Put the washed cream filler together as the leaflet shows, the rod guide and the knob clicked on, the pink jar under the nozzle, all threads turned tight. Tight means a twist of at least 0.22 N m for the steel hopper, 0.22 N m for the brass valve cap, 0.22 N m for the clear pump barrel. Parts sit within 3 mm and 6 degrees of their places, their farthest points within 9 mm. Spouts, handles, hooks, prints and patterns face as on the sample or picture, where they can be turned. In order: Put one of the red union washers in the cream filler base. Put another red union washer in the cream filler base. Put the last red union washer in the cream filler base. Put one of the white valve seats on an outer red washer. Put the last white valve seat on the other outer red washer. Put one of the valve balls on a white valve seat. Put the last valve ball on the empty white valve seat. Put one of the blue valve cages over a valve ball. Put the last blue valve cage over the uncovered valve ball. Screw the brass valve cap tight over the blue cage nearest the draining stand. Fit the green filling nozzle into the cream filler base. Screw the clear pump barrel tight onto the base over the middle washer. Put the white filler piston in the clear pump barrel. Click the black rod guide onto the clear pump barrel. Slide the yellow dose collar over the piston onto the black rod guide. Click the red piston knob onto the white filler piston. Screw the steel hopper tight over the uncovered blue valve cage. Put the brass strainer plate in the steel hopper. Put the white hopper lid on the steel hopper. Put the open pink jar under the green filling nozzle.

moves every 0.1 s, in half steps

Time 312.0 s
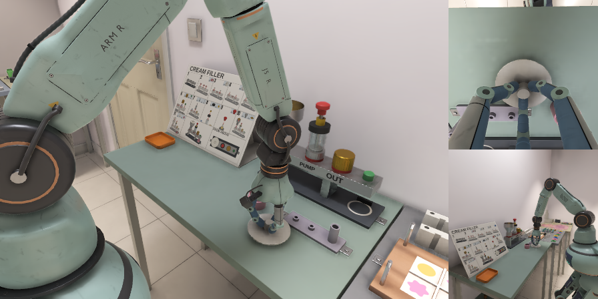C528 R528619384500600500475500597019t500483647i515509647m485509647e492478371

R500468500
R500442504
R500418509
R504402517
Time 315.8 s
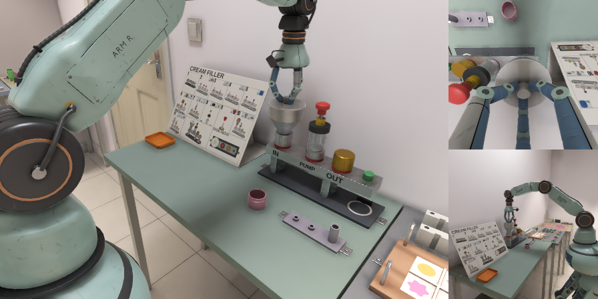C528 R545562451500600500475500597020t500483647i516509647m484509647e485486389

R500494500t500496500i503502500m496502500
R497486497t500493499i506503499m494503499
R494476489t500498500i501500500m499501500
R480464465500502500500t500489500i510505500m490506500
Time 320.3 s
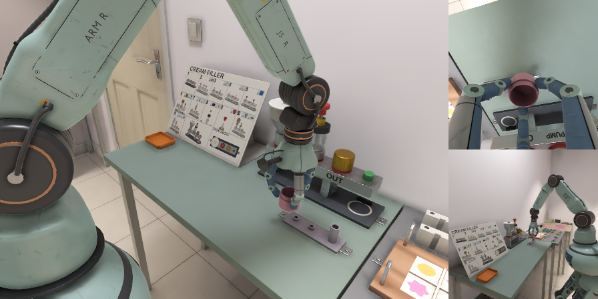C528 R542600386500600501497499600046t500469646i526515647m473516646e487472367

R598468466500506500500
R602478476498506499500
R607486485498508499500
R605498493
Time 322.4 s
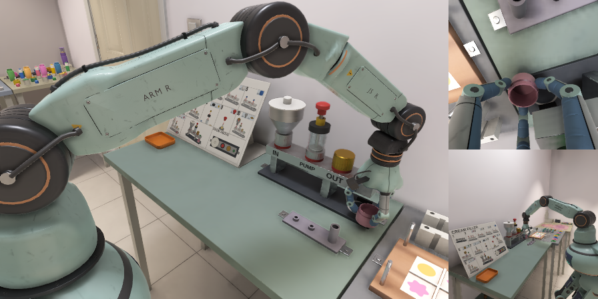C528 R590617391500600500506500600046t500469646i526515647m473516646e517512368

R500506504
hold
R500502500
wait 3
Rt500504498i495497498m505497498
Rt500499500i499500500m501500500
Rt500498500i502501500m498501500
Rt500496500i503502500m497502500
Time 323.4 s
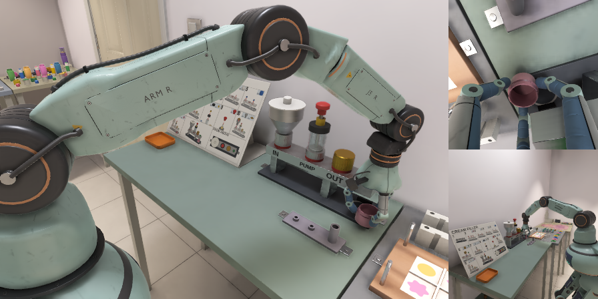C528 R590617392500600500506500600049t500467646i528516647m472516646e517513368

Rt500494500i506504500m494503500
Ri506503500m495503500
Ri504502500m497502500
hold
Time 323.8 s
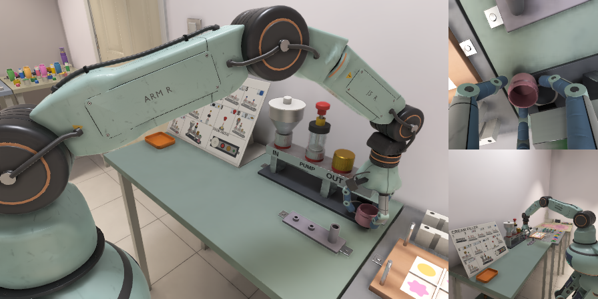C528 R590618392500600500506500600061t500462646i533519647m467519646e517513368

R500490500
R500474500
R498466490504502500500t500504500i496498500m504498500
R496466474514502497500
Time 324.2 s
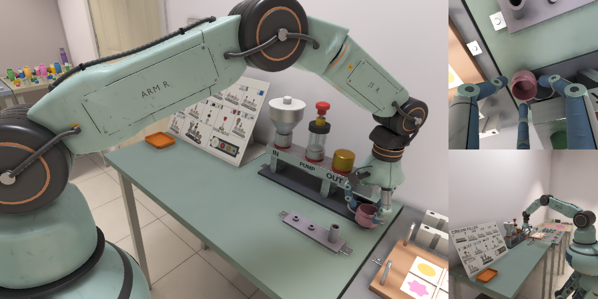C528 R590612390501600503507497600058t500464646i532518647m468519646e516509367

R494480458525500498500t500504500i496497500m504498500
R494496443532498496500t500504500i496497500m504498500
R496514448529500497500t500504500i496497500m504498500
R499526467519500497500t500504500i496498500m504497500
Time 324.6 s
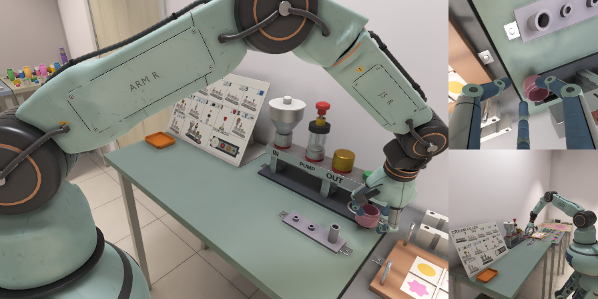C528 R589612381503597523506476597047t500469646i527515647m473516646e516501357

R499534487509500500500i496498499m503498499
R499530502t500502500i498500500m501499500
R501522513t500503499i496498499m503498499
R503512523t500499500i500501500m499500500
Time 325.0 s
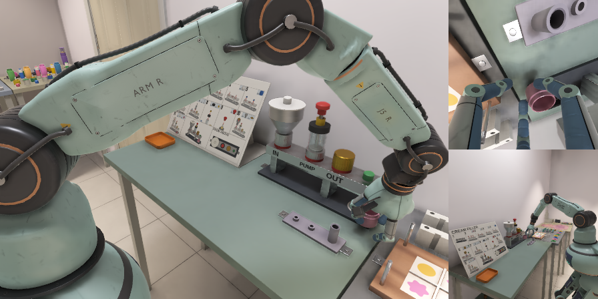C528 R589618382503597526506474596040t500472646i524514646m476514646e518505356

R504502526t500500501m500500501
R503498528t500499501i502501501
R503500528
R505500528
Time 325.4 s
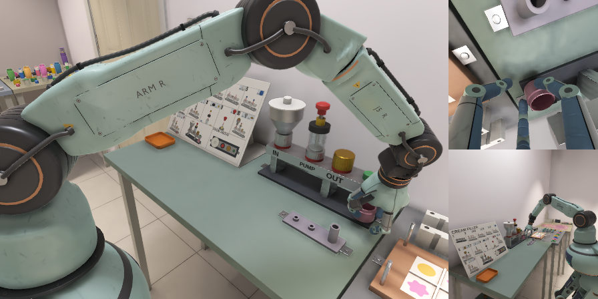C528 R590618387503597525506474596043t500471647i525515647m475514647e518506359

R503500528
R503500528
R504500526
R503500523
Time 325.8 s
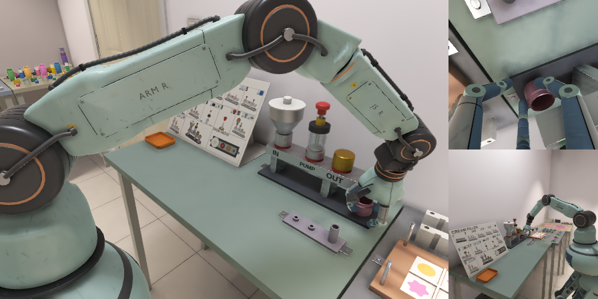C528 R591618393503597525506474596043t500471647i526515647m475514647e518509361

R503500519
R503500514
R502500510
R500500504
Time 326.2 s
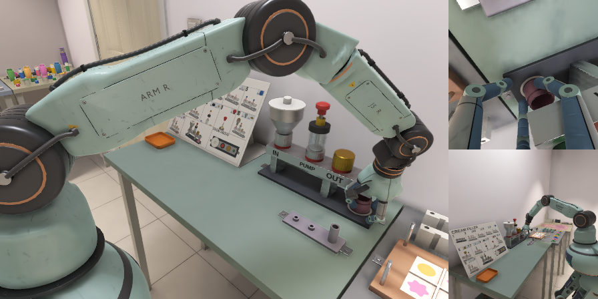C528 R591618396503597525506474596043t500471647i526514647m475514647e518510363

R499500502
Ri499500500
hold
R499500493
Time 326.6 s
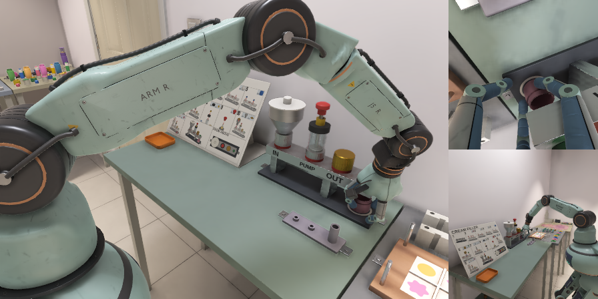C528 R591618396503597525506474596043t500471647i526514647m475514647e518510363

R498496480496500498500i498500499
R495490465494500499500i499500500
R491484455490500502500
R487472451488500502500t500490500i509505500m491505500
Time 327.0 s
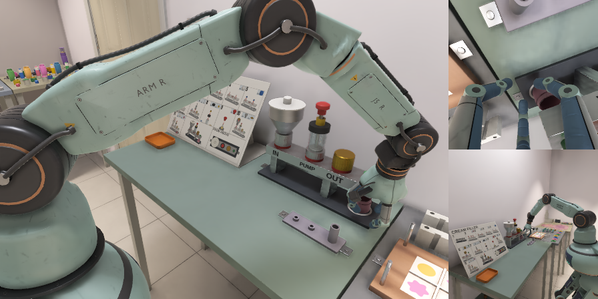C528 R590616388503598520506479598042t500471647i525514647m475515647e517506361

R479454452486500503500
R474434458484500502500
R470422463484500502500
R469416467483500504500
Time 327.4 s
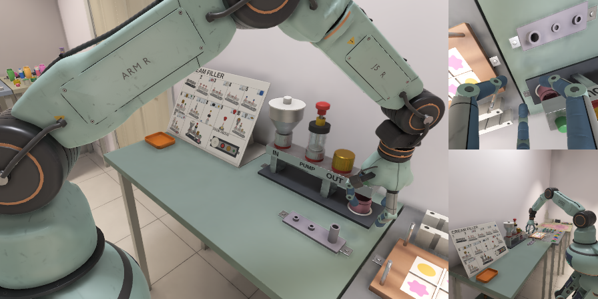C528 R584601379502599510506490599062t500461647i533519647m466519647e511494359

R469414467483500504500
R474430474486500503500
R482448481490500502500
R490472489492500503500
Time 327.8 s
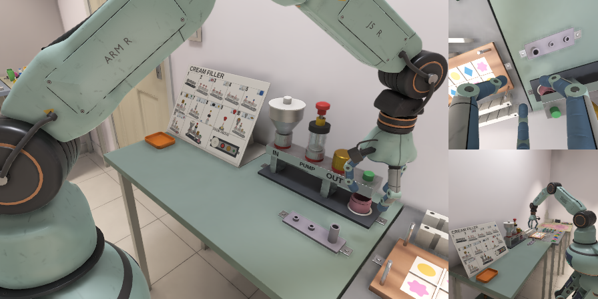C528 R579588373501600501506499600062t500461647i534519647m466520647e504484358

hold
hold
hold
hold
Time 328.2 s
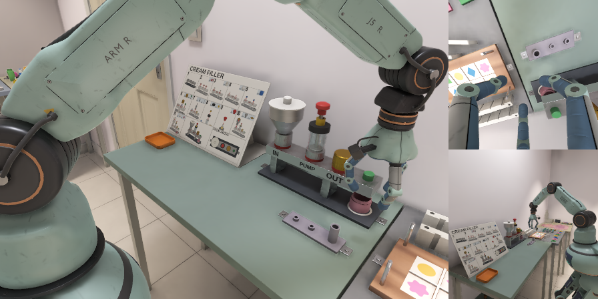C528 R579587373500600500506500600062t500461647i534519647m466520647e503483358

hold
hold
hold
hold
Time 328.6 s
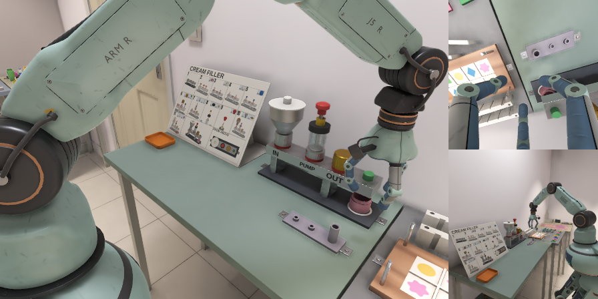C528 R579587373500600500506500600062t500461647i534519647m466520647e503483358

hold
hold
hold
hold
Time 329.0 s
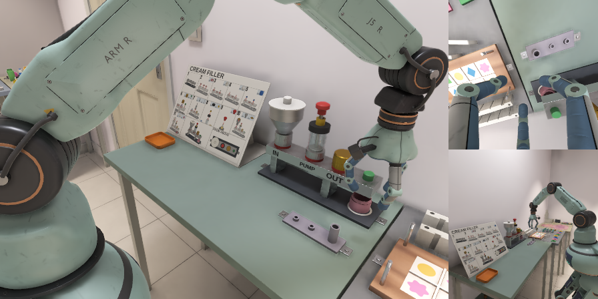C528 R579587373500600500506500600062t500461647i534519647m466520647e503483358

done
